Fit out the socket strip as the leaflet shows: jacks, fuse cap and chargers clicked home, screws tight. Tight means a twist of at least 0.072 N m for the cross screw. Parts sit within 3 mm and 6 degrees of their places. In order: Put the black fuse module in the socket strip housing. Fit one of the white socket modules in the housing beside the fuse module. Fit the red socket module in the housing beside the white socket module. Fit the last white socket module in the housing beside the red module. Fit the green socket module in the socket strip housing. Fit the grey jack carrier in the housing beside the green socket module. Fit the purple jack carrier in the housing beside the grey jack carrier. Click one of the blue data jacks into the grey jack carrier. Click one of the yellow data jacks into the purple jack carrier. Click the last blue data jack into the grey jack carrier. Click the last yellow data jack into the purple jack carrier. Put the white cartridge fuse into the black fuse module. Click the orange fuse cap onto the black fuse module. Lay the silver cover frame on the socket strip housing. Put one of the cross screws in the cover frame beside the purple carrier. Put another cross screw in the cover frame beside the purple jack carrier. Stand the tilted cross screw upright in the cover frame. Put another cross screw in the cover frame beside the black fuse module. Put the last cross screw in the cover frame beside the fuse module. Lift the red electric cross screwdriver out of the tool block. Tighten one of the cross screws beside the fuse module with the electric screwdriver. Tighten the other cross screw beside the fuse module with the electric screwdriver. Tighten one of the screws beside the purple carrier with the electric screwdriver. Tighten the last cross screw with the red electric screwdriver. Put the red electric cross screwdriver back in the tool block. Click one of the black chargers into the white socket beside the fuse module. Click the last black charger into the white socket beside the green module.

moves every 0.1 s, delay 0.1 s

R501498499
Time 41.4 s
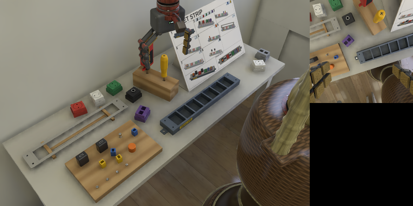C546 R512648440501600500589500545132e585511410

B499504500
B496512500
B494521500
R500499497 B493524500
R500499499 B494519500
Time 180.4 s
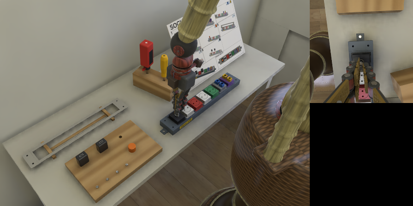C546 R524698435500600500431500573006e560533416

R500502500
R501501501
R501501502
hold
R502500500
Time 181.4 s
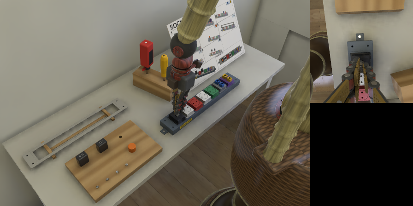C546 R524700435500600499431500573006e559534417

R501502500
R501502500
R501502500500500501500
R501502500
R502501500
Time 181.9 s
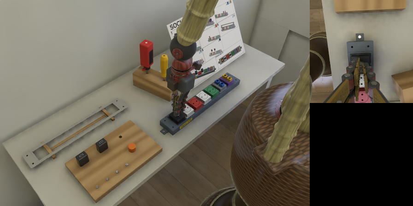C546 R524702435500600499431500573006e558535417

R501501499
R501502499
R501502500
R501502500
R501502500
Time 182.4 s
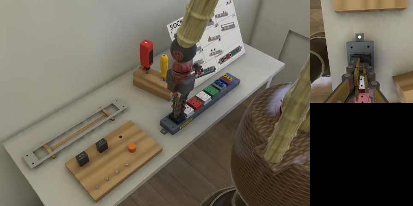C546 R524703435500600499431500573006e557536418

R502502499
R502501499
R501502499
hold
R501503499
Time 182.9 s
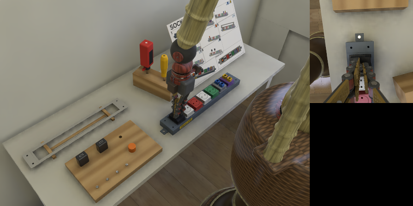C546 R524704435499600499431500573006e556537418

hold
R502502499
hold
R502501499
R502501499499500499500
R501498500500500500500
hold
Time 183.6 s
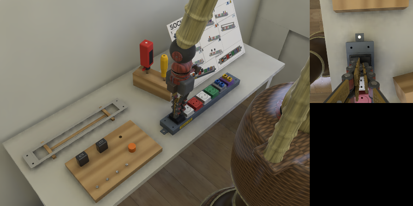C546 R524704435500600499431501573006e556537418

hold
hold
hold
R501499499500500500537
hold
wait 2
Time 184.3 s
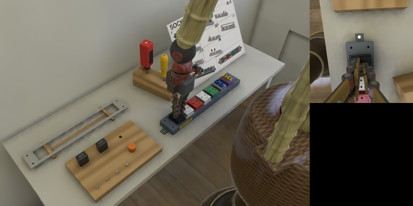C546 R524704435500600499431500573006e556537418

hold
hold
hold
hold
hold
hold
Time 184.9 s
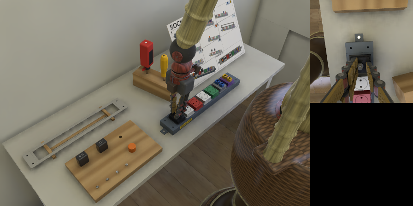C546 R523704435500600499431500573032e556537418

hold
hold
R501494500
R501485499
R495480495
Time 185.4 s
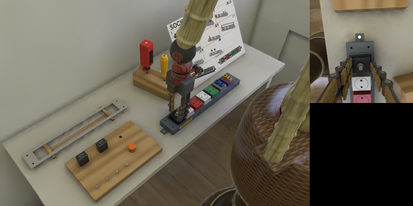C546 R524704435500600499431500573043e557537418

R485482486
R475486477
R467490470
R464494467
R463496466
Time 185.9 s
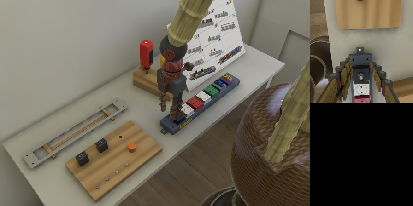C546 R512696424500600500431500573043e554533407

R463498466
R463499466
R463500467
R465502468
R471504472
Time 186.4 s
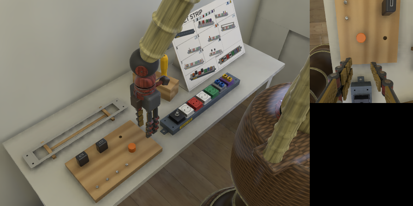C546 R493696408500600500431500573043e546537399

R479506480
R488506489
R497503496
R501499499500500501500
hold
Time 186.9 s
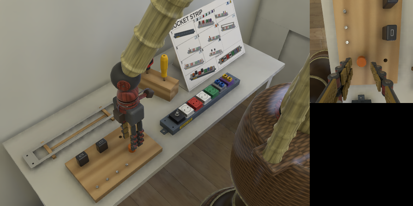C546 R483699399500600500431500573043e540542394

hold
R501509500
R501519501
R502523501
R501518500
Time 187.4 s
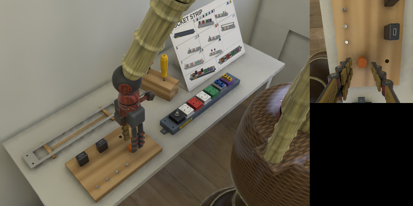C546 R483703399500600500431500573043e537545394

R501510499
hold
hold
R502498500
R501498500500500500474
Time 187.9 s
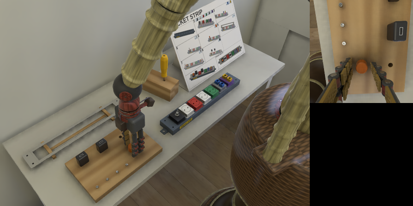C546 R483709399500600500431500573043e535548395

hold
hold
hold
hold
hold
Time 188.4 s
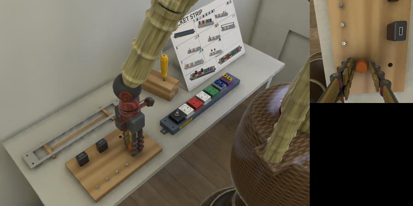C546 R483709399500600500431500573031e535548395

hold
hold
hold
hold
R502497500
R503488501
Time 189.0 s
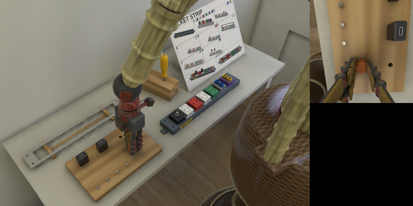C546 R483709399500600500431500573025e535548395

R505478503
R513470510
R523469518
R531475525
R536484530
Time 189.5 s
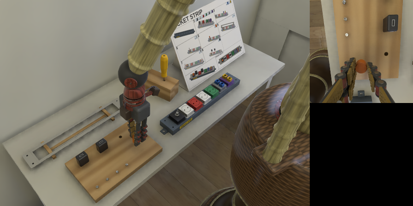C546 R488698404499600500431500573025e543539397

R538491532
R539496532
R540499532
R539500532
R538502530
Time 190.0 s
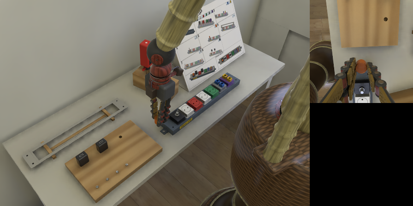C546 R510694422499600499431500573025e557531408

R535504528
R527506521
R518507514
R509505506
R503501502
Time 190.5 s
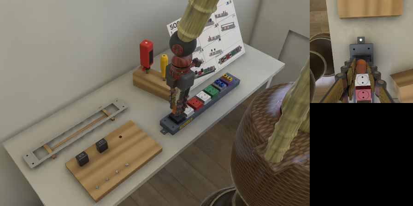C546 R523697433499600499431500573025e561532415

R501498500
hold
hold
R501500501
R502503503
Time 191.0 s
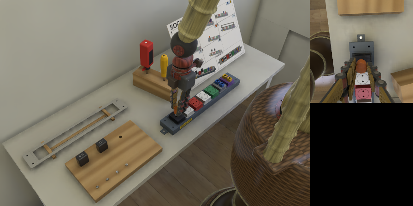C546 R524697434500600500431500573025e560532415

R502504503
R502503502
R501503500
R501504499
R501504499
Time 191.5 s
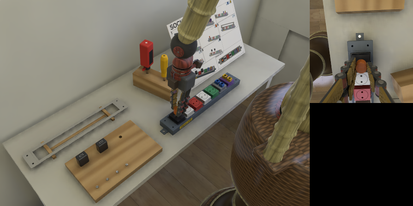C546 R524700435500600500431500573025e559534417

R501503499
R502503499
R502504500
R501504500
R501504500
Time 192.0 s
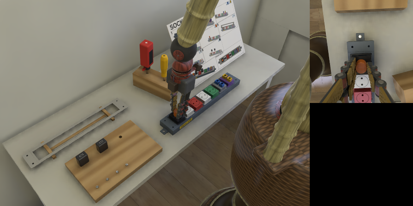C546 R524702435500600500431500573025e557536417

R501503499
R501505499
R501506500
R501507500
R501508500
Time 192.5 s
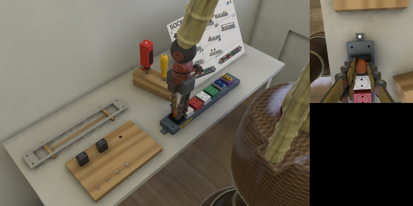C546 R524704435500600500431500573025e556537418

R502508500
hold
R502504500
R502501500
R502498500500500500490
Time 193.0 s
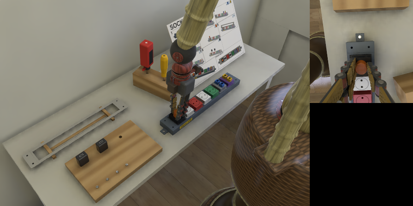C546 R524704435500600500431500573025e556537418

R502496500
hold
hold
hold
hold
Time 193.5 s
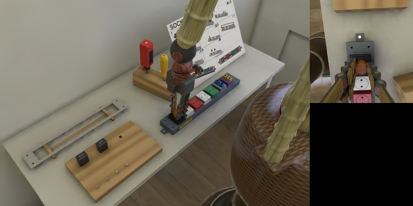C546 R524704435500600499431500573025e557537418

hold
R502498499500500499540
R502498499500500500540
R502498500501500500540
R501498500501500500540
R500498499500500500540
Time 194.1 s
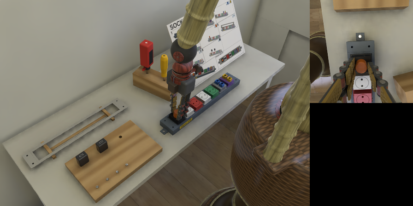C546 R524704435500600500431500573037e557537418

R501498499500500500540
R501498500500500500540
R501498500500500500536
hold
hold
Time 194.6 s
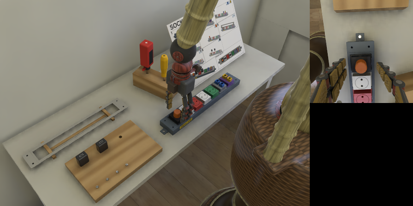C546 R524704435500600500431500573076e557537418

hold
hold
R502494500
R502486500
R496481499
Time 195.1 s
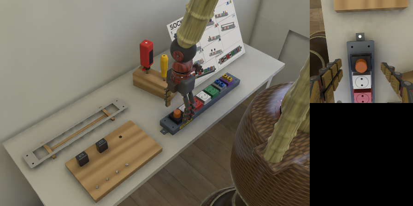C546 R524701435500600500431500573090e558535417

R487484497
R474489495
R461493493
R451495491
R449496491
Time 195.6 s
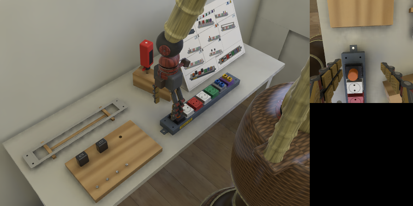C546 R510696433500600500431500573090e556534414

R449496491
R449497491
R448498490
R448498490
R448498491
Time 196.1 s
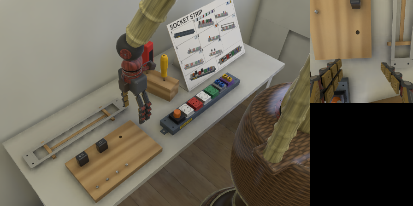C546 R482696428501600500431501573090e542541410

R449498491
R449499491
R448499491
R448501491
R449503491501500501500
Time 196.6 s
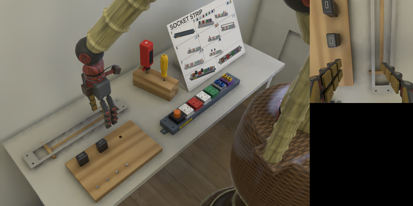C546 R450696422501600500431501573090e525556406

R451507491
R453511491
R464515493
R479517496
R491513499
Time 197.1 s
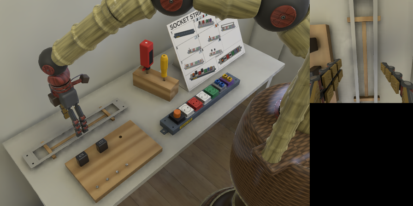C546 R428704418502600501431501573090e513574404

hold
hold
hold
hold
R498507500
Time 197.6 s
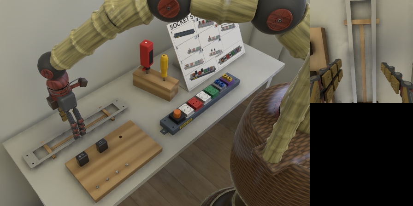C546 R427705418500600501431500573090e513576404

R496515500499500501500
R498518499
R499514500
R501507499
hold
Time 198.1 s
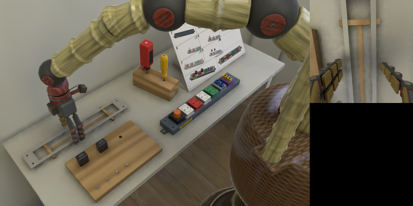C546 R425713418500600500431500573090e511582405

hold
R502498500
R502499500500500500472
hold
hold
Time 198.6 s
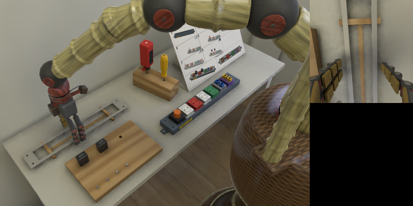C546 R426713418500600500431500573090e510582405

hold
hold
hold
hold
hold
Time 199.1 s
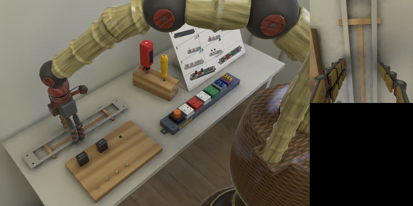C546 R426713418500600500431500573072e510582405

hold
hold
R501496500
R503485499
R507473499
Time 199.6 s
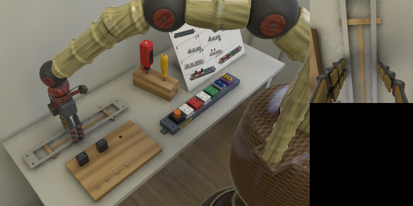C546 R426712418500600500431500573071e511581405

R520464498
R535463497
R545469496
R552479496
R556489495
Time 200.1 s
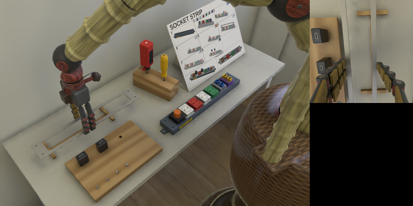C546 R444696417498600500431499573071e523557404

R556493495
R557496496
R557498498
R557498501
R557498505
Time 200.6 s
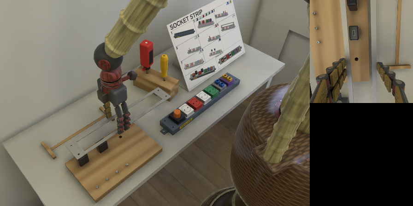C546 R475695416499600500431499573071e538543403

R556498509
R556498513
R554498517
R553498521
R551498525
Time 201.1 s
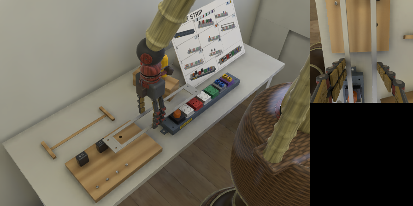C546 R501695423499600499431500573071e550536407

R549498528
R548499531
R546499534
R545499535
R545501535
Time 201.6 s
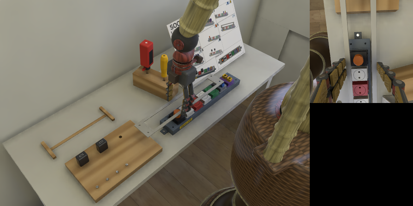C546 R526695439499600499431500573071e563531417

R544504534
R541506532
R531510524
R520512515
R509507507
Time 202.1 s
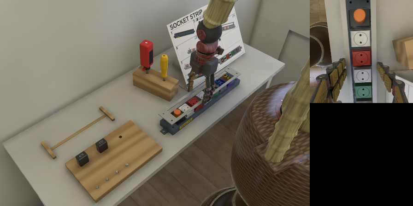C546 R546700454499600498431500573071e572532429

R502501502501500499500
hold
hold
hold
R500500502499500498500
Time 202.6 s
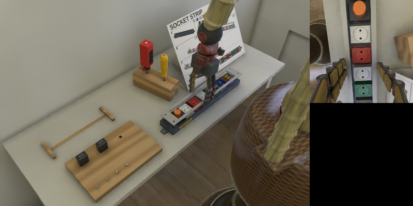C546 R547701455500600499431500573071e572534431

R500502502497500496500
R499503502496500496500
R499503501496500496500
R501503500497500497500
R501503500
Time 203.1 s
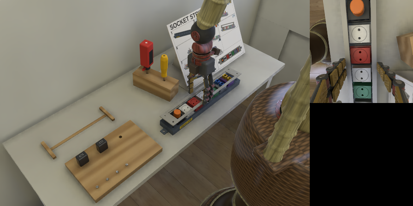C546 R546703456507600493432509572071e568537434

R501503500
R501504499
R502503499
R503500499
R503498498
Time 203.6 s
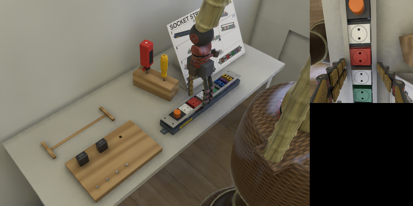C546 R546706456507599493432510572071e567539436

R502499498
R501500498
R501501499502500502500
R501502500504500503500
R502502500504500504500
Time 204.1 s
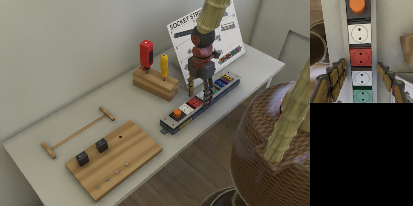C546 R547707456505600496432506573071e567539435

R502502499504500503500
R501502499503500503500
R500502500502500502500
R501502500
R501502500
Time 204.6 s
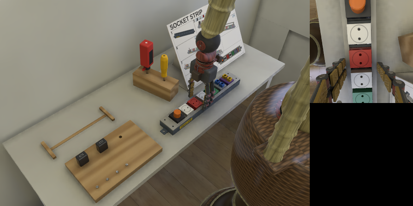C546 R547709456500600500432500573071e567540435

hold
R501499500
hold
hold
R501498500
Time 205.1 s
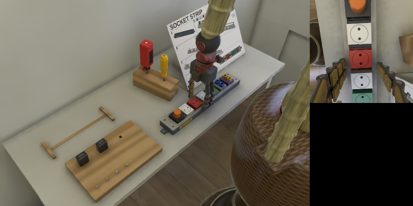C546 R547710456500600500432500573071e567540435

hold
hold
hold
R501499500500500500513
hold
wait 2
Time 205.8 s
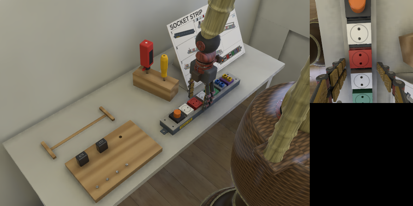C546 R547710456501600500431501573071e567540435

hold
hold
hold
hold
R500495498
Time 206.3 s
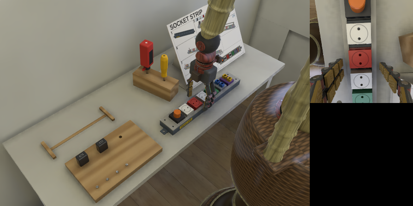C546 R547710456501600500431500573085e567540435

R498486496
R493479490501500501500
R481478478
R471483467
R465489461
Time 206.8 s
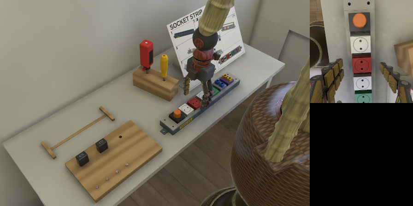C546 R539701447500600502432499573084e566534425

R464493460
R463496459
R464497459
R464498459498499501500
R464499458
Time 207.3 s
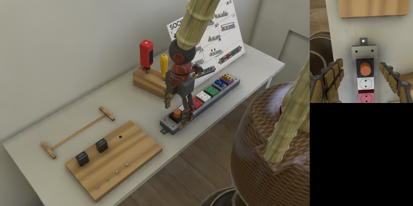C546 R521700428501600502432499573084e558534413

R464500458
R463499459
R463499459
R463499459
R464500458
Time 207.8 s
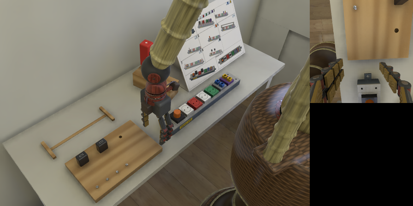C546 R501700406501600501431499572084e548537399

R464501459
R466502461
R469504465
R477506474
R487506484
